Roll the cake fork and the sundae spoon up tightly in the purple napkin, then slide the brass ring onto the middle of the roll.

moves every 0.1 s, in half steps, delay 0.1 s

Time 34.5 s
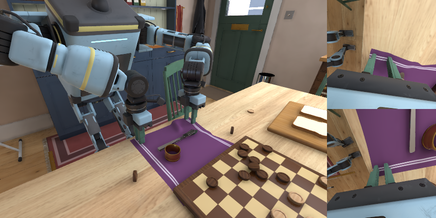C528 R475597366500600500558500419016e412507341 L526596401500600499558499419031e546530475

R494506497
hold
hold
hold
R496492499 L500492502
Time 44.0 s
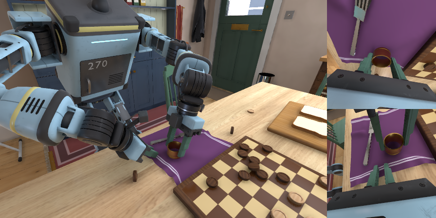C528 R488596349555574540559500419016e387529334 L507590349473594480559500419050e515532436

R487506492 L515492505
R489506494 L513494505
R491506496 L510494502
L506498501
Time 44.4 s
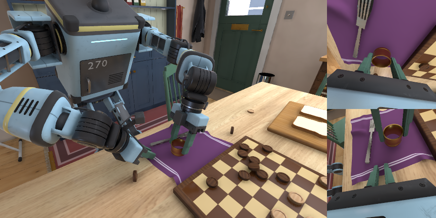C528 R487596348555574540559500419016e385529334 L510589350473594480558500419050e516532437

hold
L500500500
hold
L502498500
L509488506
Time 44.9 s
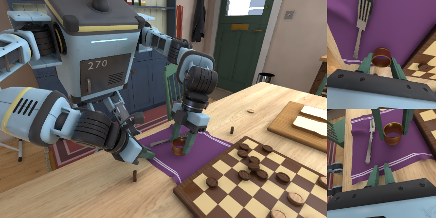C528 R487596348555574540559500419016e385529334 L510589350473594480558500419050e516532437

L517478515
R496498499497500506500 L538470536
R498486502494500509500 L559470556
R504468509491500515500 L578482574
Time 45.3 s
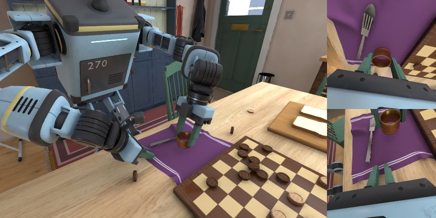C528 R486595348553576538559500419016e386527334 L518583357473594480559499419050e526530445

R507460516488500520500 L586496583
R512472521485504524500 L591502588502500502500
R518490526483510527503 L591502588
R521502530483512527500 L590502586
